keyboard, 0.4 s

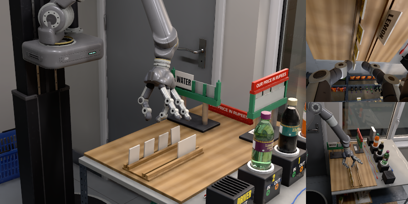R 12 690 1672, -14 92 -36, 80 -11 -59, 22, tips 0 -24 176, 30 124 157, 0 22 178, -30 123 159. Base. Camera 865, 0 36 93, 100 -1 0

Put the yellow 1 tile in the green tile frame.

> a11 f21 s31 k2 e6
